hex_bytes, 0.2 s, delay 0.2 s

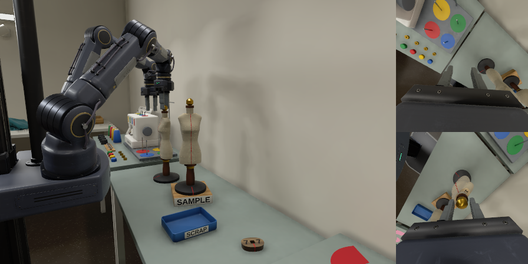R -158 71 1123, 0 100 0, 31 0 95, 37. L -261 97 1333, 0 100 0, 85 0 -53, 44. Base. Camera 429, 0 17 99, 100 0 0

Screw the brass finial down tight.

7FC8048007FD804769B5B8008008008008008009A2800800800
